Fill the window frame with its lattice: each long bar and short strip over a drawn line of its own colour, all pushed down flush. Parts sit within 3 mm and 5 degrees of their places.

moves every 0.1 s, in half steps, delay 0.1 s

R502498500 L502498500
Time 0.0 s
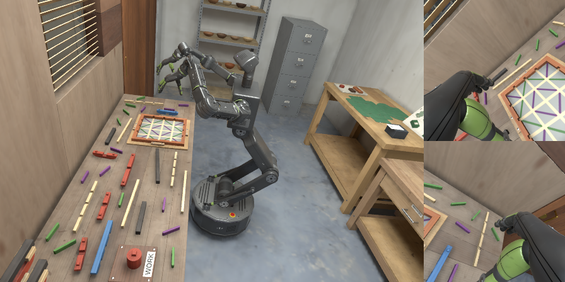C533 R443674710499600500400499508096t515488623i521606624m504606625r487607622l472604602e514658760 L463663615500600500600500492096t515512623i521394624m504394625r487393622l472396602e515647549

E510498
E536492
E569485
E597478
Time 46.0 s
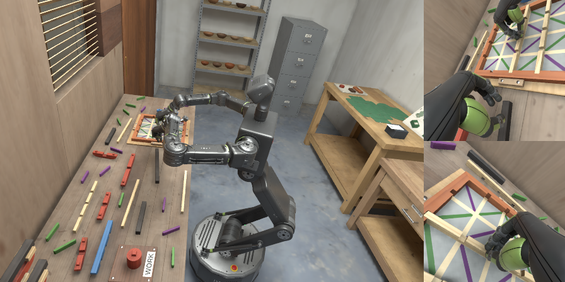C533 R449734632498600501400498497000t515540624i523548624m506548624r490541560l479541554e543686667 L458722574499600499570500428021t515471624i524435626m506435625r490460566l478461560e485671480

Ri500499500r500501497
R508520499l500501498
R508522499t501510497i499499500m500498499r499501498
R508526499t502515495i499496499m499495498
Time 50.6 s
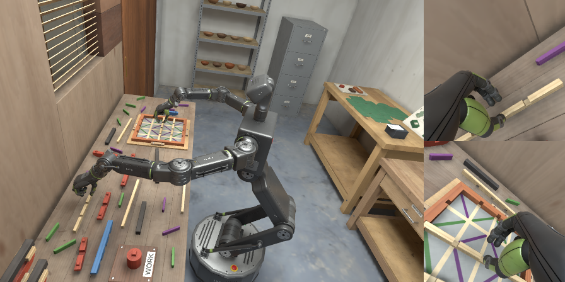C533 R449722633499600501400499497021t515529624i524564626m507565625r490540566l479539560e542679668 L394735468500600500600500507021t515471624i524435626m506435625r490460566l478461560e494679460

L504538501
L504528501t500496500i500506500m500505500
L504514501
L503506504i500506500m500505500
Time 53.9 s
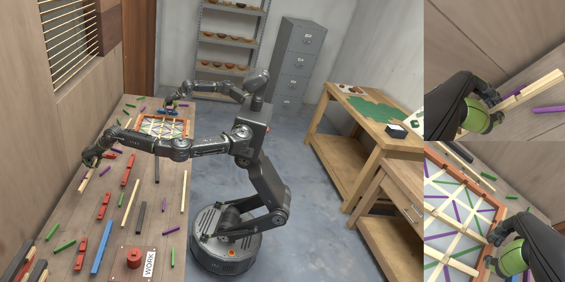C533 R458722676499600501400499500021t515529624i524564626m507565625r490540566l479539560e552680709 L390718508500600499600500504008t515466624i524444626m506443625r490458556l478458551e489672498

B509476496
hold
hold
hold
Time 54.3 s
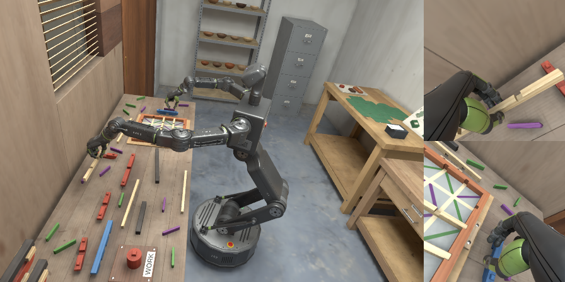C533 R458722685499600501400499501021t515529624i524564626m507565625r490540566l479539560e553680716 L389718518500600499600500503008t515466624i524444626m506443625r490458556l478458551e489672505

hold
hold
hold
hold
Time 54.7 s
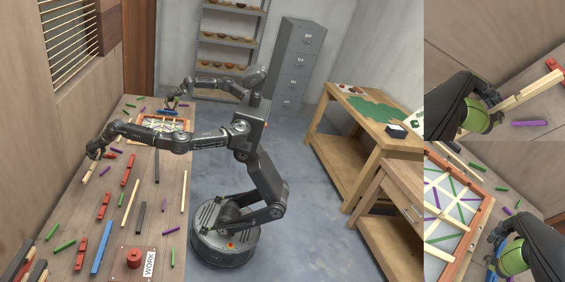C533 R458722684499600501400499501021t515529624i524564626m507565625r490540566l479539560e553680715 L389718517500600500600500503008t515466624i524444626m506443625r490458556l478458551e488672505

hold
hold
hold
L516496537
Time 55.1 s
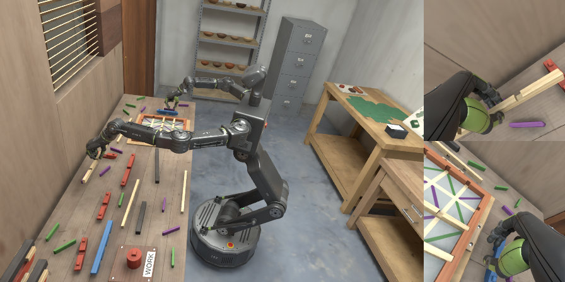C533 R458722684499600501400499501021t515529624i524564626m507565625r490540566l479539560e553680716 L389718517500600500600500503008t515466624i524444626m506443625r490458556l478458551e488672505

L529496576
L538496598
L541498602
L539498604e491492516
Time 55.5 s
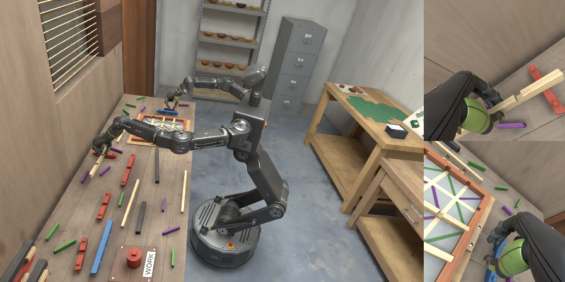C533 R458722685499600501400499501021t515529624i524564626m507565625r490540566l479539560e553680715 L394718533500600500600500503008t515466624i524444626m506443625r490458556l478458551e489671504

L539498604e487486525
L539498604
L539500604498500498500
L540496606t502490497i498506498r500499500
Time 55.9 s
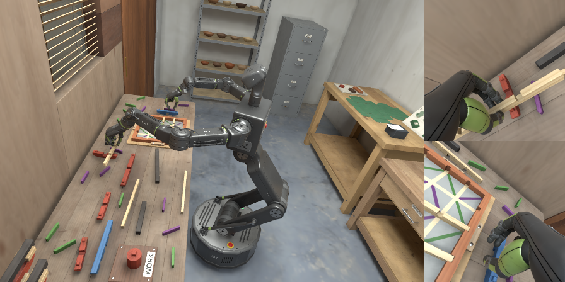C533 R458722685500600501400500501021t515529624i524564626m507565625r490540566l479539560e553680715 L402719556500600499600500503008t515466624i524444626m506443625r490458556l478458551e486669510

L539498602
L539498602e479494556
L539498604e481492562
L539498604e482492567
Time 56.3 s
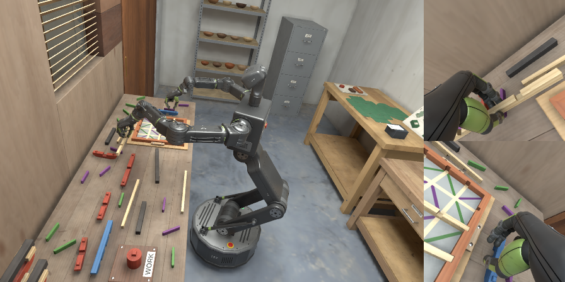C533 R458722685499600501400499501021t515529624i524564626m507565625r490540566l479539560e553680715 L410719578500600499600500503008t515466624i524444626m506443625r490457556l478458551e482668521

L539500604e485496571
L539498602e486494579
L539498602
L538498600
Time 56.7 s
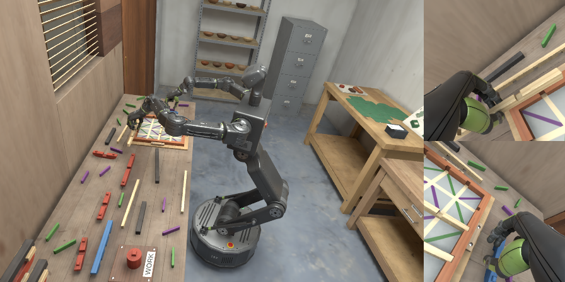C533 R458722685500600501400499501021t515529624i524564626m507565625r490540566l479539560e553680715 L418719601500600499600500503008t515466624i524444626m506443625r490457556l478458551e479667537

L539498602500502500500
L539500602
L538502600498500500500e511500598
L537510594
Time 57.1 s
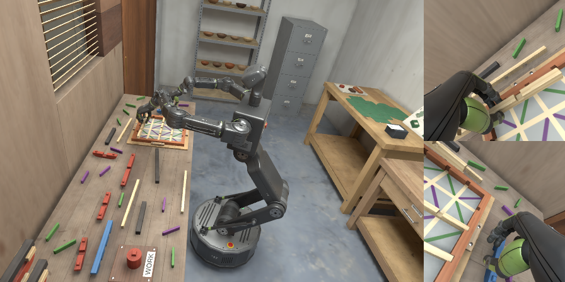C533 R458722685499600501400499501021t515529624i524564626m507565625r490540566l479539560e553680715 L426720626500600498600500503008t515466624i524444626m506443625r490457556l478458551e480667556

L532520581
L523536558
L514542534
L507528513
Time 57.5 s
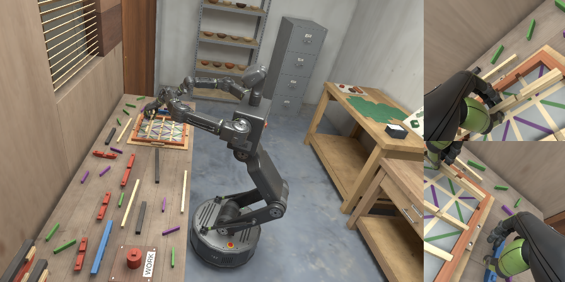C533 R458722685499600501400499501021t515529624i524564626m507565625r490540566l479539560e553680715 L431727640500600497600500503008t515466624i524444626m506443625r490457556l478458551e483672570

hold
hold
hold
hold
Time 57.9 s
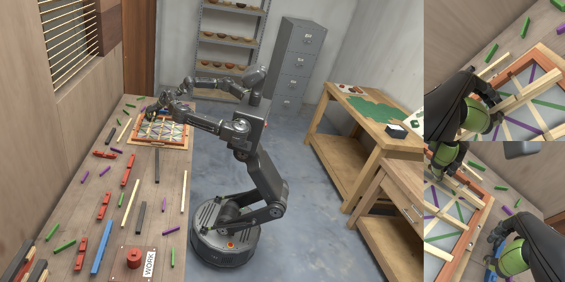C533 R458722685499600501400499501021t515529624i524564626m507565625r490540566l479539560e553680715 L431728641500600498600500503008t515466624i524444626m506443625r490457556l478458551e484673570

L502498498
L501498496
L501500494
hold
hold
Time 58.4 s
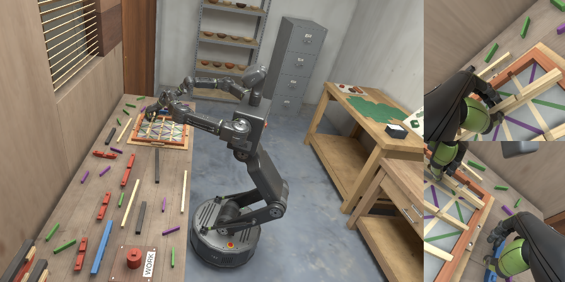C533 R458722685499600501400499501021t515529624i524564626m507565625r490540566l479539560e553680715 L431728641500600498600500503008t515466624i524444626m506443625r490457556l478458551e483673570

hold
L497502497501498504500
L493510497501496506500
L494516499501496506500
L496516499501498506500
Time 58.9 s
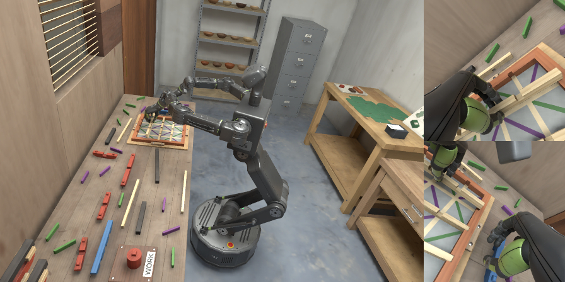C533 R458722685499600501400499501021t515529624i524564626m507565625r490540566l479539560e553680715 L430731641497600498600503505008t515466624i524444626m506443625r490457556l478458551e484674571

L500508498
hold
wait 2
L501500496500498500500
L501502496
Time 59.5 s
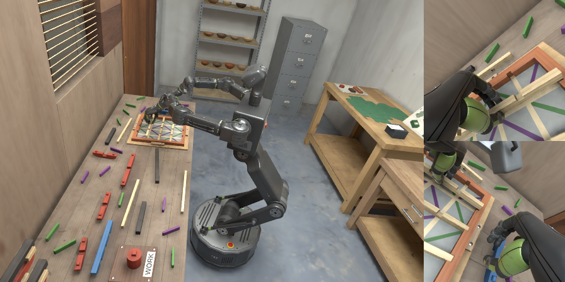C533 R458722685499600501400499501021t515529624i524564626m507565625r490540566l479539560e553680715 L429732641495600498600505505008t515466624i524444626m506443625r490457556l478458551e484675571

L502504498t501491497i499506498m500505497
L502502498
L502502498
L502502498
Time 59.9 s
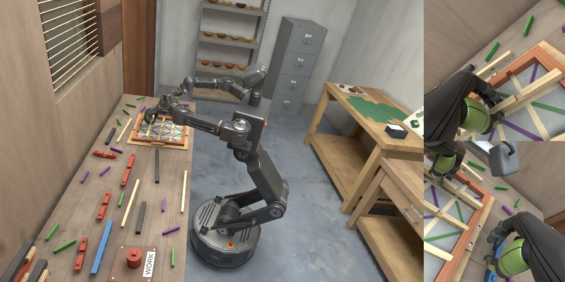C533 R458722685499600501400499501021t515529624i524564626m507565625r490540566l479539560e553680715 L429733641495600498600505506008t515467624i524444626m506444625r490457556l478458551e484676571

L502502498
L502500498
hold
L502498498
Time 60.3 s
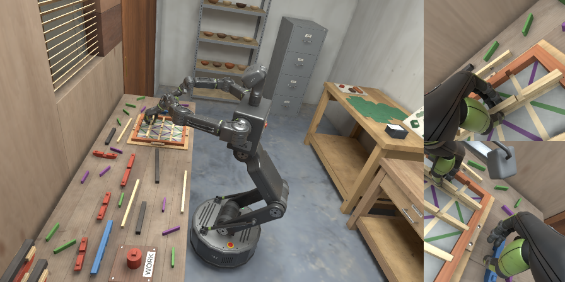C533 R458722685499600501400499501021t515529624i524564626m507565625r490540566l479539560e553680715 L429734641495600498600505506008t515467624i524444626m506444624r490457556l478458551e484676571

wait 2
L501498496
L501500496
L502502498
L502502498
hold
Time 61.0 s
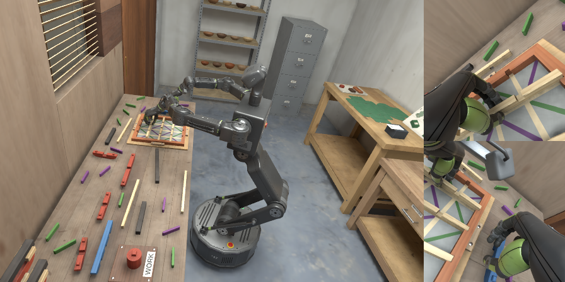C533 R458722685499600501400499501021t515529624i524564626m507565625r490540566l479539560e553680715 L429735641495600498600505506008t515467624i524444626m506444624r490457556l478458551e484677571

hold
hold
L503500497
L503502497
L502502498
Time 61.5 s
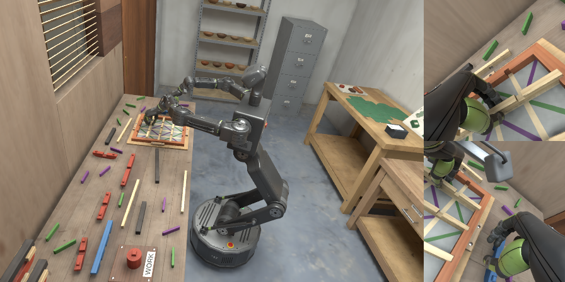C533 R458722685499600501400499501021t515529624i524564626m507565625r490540566l479539560e553680715 L429736641495600498600505506008t515467624i524444626m506444625r490457556l478458551e484677571

L502502498
L502504498m500504499
L502504498
L502502498
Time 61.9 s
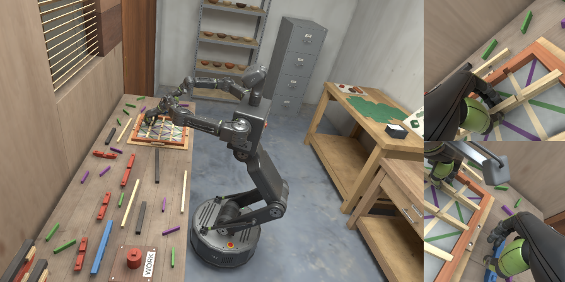C533 R458722685499600501400499501021t515529624i524564626m507565625r490540566l479539560e553680715 L429737641495600498600505506008t515467624i524444626m506443625r490457556l478458551e484678571

L501502496
hold
hold
hold
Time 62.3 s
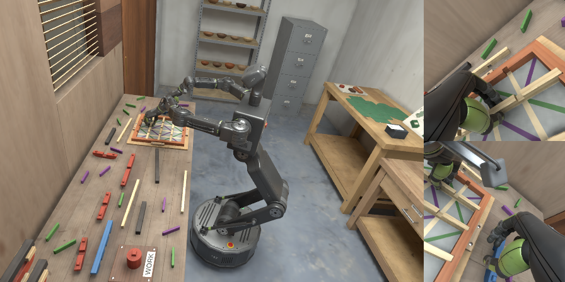C533 R458722685499600501400499501021t515529624i524564626m507565625r490540566l479539560e553680715 L429737641495600498600505506008t515467624i524444626m506443625r490457556l478458551e484678571

L503488497e501488504
L503480497
L502476498
L502474498
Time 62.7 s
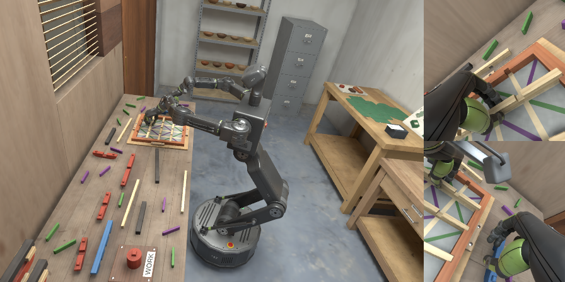C533 R458722685499600501400499501021t515529624i524564626m507565625r490540566l479539560e553680715 L429735641495600498600505506008t515467624i524444626m506443625r490457556l478458551e484676571

L502468498
L502462498
L502456498
L502456498
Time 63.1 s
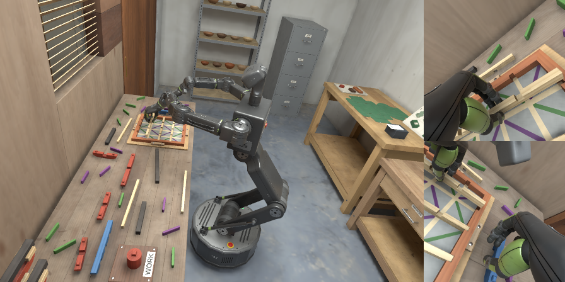C533 R458722685499600501400499501021t515529624i524564626m507565625r490540566l479539560e553680715 L429726641495600498600505506008t515467624i524444626m506443625r490457556l478458551e484672570

L502472498
hold
hold
hold
L502516498498500500500
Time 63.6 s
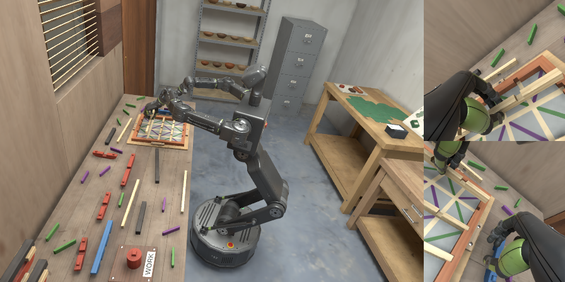C533 R458722685499600501400499501021t515529624i524564626m507565625r490540566l479539560e553680715 L429724641495600498600505506008t515467624i524444626m506443625r490457556l478458551e484671570

L502532498
L503538497498500502500
L502530498498498502500
L502518498
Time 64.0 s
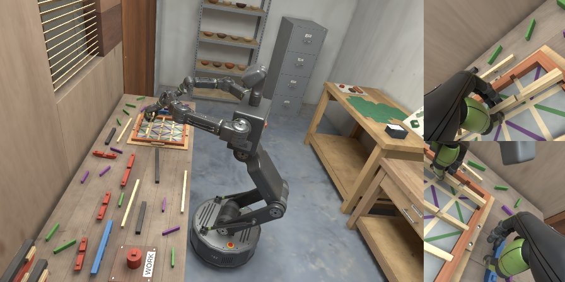C533 R458722685499600501400499501021t515529624i524564626m507565625r490540566l479539560e553680715 L429731641494600497600506506008t515467624i524444626m506443625r490457556l478458551e484675572

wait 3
L502496498
hold
hold
L502496498i499505499m500505498
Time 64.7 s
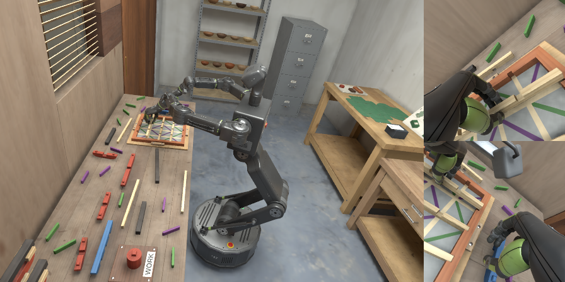C533 R458722685499600501400499501021t515529624i524564626m507565625r490540566l479539560e553680715 L429732641494600496600506507008t515467624i524444626m506443625r490457556l478458551e484675572

hold
hold
hold
L502494498502502502500
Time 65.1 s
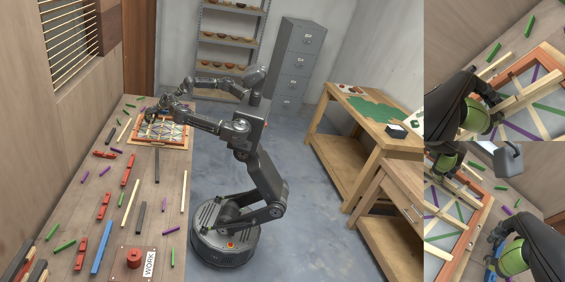C533 R458722685499600501400499501021t515529624i524564626m507565625r490540566l479539560e553680715 L429732641494600496600506507008t515467624i524444626m507443625r490457556l478458551e484675572

L503492497
L503496495505500503500
L503502495505500503500
hold
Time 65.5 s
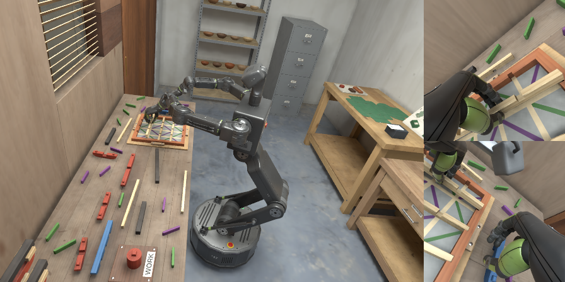C533 R458722685499600501400499501021t515529624i524564626m507565625r490540566l479539560e553680715 L429732641492600499600508506008t515467624i524444626m507443625r490457556l478458551e483675570

hold
hold
L502500498e501496504
L502502498
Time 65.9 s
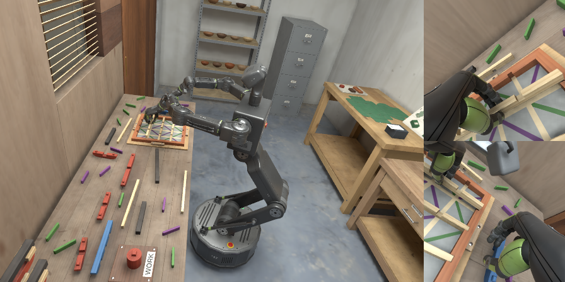C533 R458722685499600501400499501021t515529624i524564626m507565625r490540566l479539560e553680715 L429732641492600499600508506008t515467624i524444626m507443625r490457556l478458551e483675570

L502502498
L502502498
L502502498
L502502498
